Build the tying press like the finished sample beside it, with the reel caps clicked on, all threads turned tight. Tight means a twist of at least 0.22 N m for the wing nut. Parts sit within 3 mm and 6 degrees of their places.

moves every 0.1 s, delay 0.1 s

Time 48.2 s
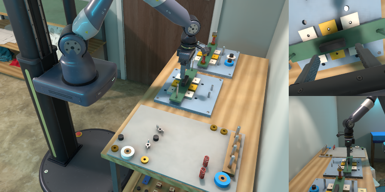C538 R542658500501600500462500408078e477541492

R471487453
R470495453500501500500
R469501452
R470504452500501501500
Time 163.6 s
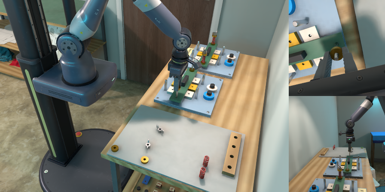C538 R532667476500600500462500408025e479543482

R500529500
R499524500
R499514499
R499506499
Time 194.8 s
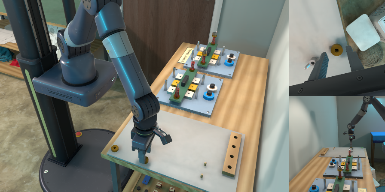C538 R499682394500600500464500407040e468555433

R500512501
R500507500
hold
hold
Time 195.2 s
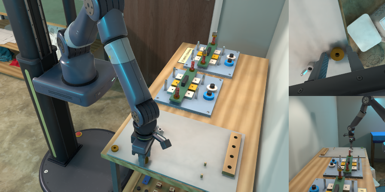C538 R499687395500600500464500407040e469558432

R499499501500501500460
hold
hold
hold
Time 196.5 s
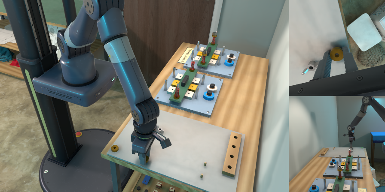C538 R499683395500600500464500407026e468555434

R506461517
R511462528
R516468538
R519475544
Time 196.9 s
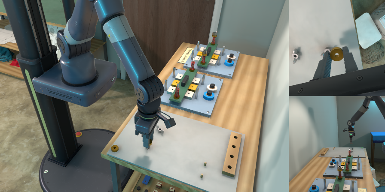C538 R504668406500600500464500407026e465545446

R520480546
R520484548
R520486549
R520489548
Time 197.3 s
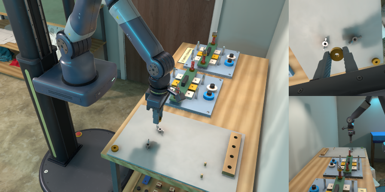C538 R512660427500600500464500407026e465539459

R521491549
R521492550
R521493549
R521494549
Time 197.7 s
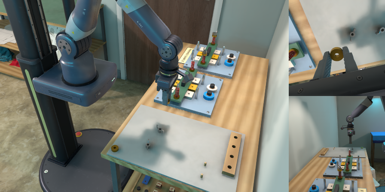C538 R521657448500600500464500407026e467536470

R521495550
R521495550
R521495550
R521495548501501500500
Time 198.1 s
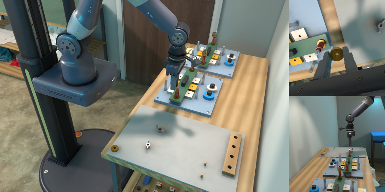C538 R530655470500600499464499407026e470537480

R521496548
R521496549
R521496550
R521496549
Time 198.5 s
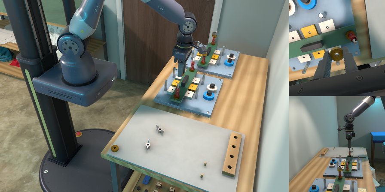C538 R539653492500600500463500407026e475539489

R521497548
R521498548
R520498548
R519499544
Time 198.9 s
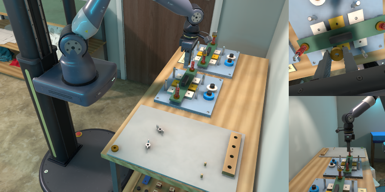C538 R548653513500600500463500407026e480544499

R517501540
R515503537
R514505534
R510508524
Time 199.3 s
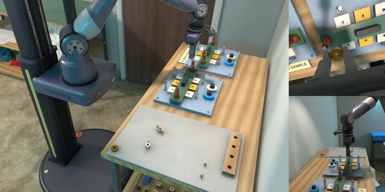C538 R554654530500600500463500407026e486551507

R506509516
R503506507
hold
R499499499
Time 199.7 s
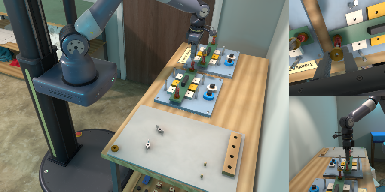C538 R557657535500600500463500407026e488554510

hold
R499499499500501500500
hold
R499500499
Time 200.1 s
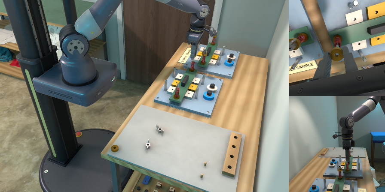C538 R556657535500600500462500408026e488554510

R500501497
R500503496
R500504498
R500505499
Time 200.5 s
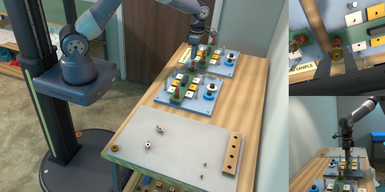C538 R557659534500600500462500408026e489555510

R500505499
R499505499500500499500
R498504500
R499504500
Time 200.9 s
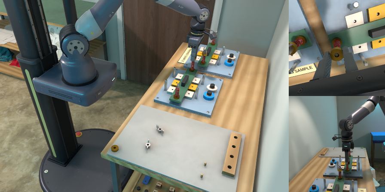C538 R557661534500600500462500408026e489556510

R499505500
R499505499
R499505499
R499504499
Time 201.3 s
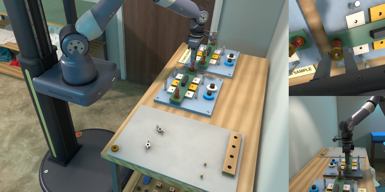C538 R557664534500600500462500408026e490557510

R499503500
hold
hold
R499500500500500500510
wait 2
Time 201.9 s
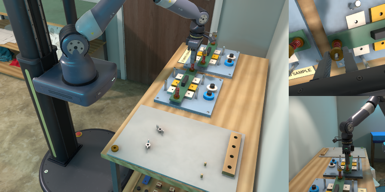C538 R557664534500600500462500408026e491557511

hold
hold
hold
R499499499
hold
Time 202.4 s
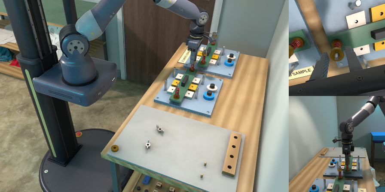C538 R557665534500600500462500408036e491557511

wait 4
R499499499
hold
hold
R499494499
R498488499
R498480499
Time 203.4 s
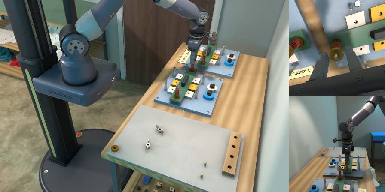C538 R557663533500600500462500408036e490556510

R497474497
R490472486
R480476473
R473485462
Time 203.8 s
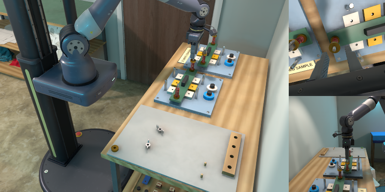C538 R554653529500600500462500408036e483548506

R469494457
R468500456
R468502456
R468504455500501500500
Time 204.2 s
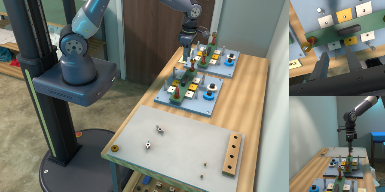C538 R542651511501600500462500408036e474539496

R468505456
R468506456
R468507456499500501500
R469508457499501501500
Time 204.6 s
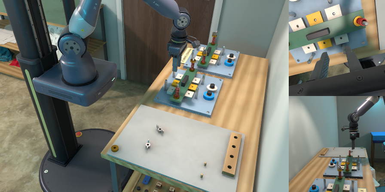C538 R529653492501600501461501408036e467535488

R469508457
R468508456
R469509456500500500503
R469509456
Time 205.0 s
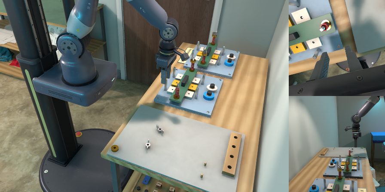C538 R516657473500600500460500408036e462533480

R469509456499501500500
R469509457
R469509457
R469510456
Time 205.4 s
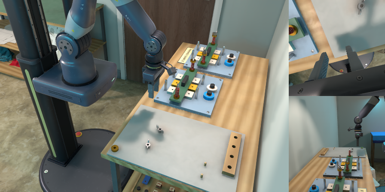C538 R503661454500600500460501409039e459532471

R468510455
R469510456
R470511457499501501500
R470512456
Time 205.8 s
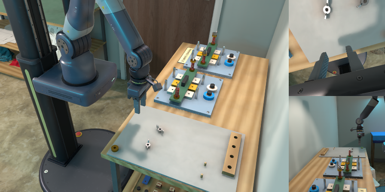C538 R490665435501600500459501409039e456534460

R470512457
R473512462
R476512466
R479513469
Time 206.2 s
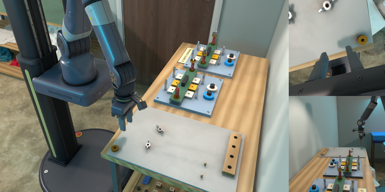C538 R479671418500600500459500409039e453538448

R481515472
R485515479500501500500
R491513487
R496508494
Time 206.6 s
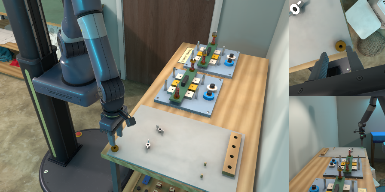C538 R472677407500600501458501409039e452543439

hold
hold
hold
hold
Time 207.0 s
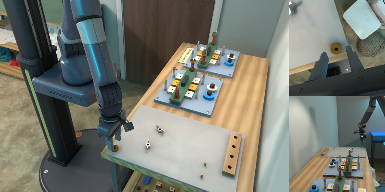C538 R471679406500600500458500409039e453544438

hold
R500500501
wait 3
R500508501499500500500
R499515502
R499518502
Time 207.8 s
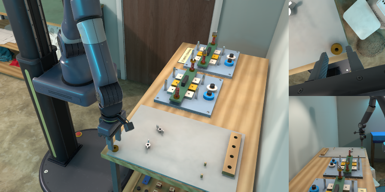C538 R471681407500600500458500409039e454545436

R499515501
R500509501
hold
hold
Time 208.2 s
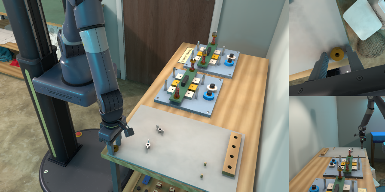C538 R471686407500600500458500409039e456548434

R499499500500500500460
hold
hold
hold
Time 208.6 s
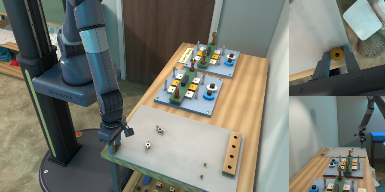C538 R471686407500600500458500409027e456548434

hold
hold
R500492500
R501484502
R509475511
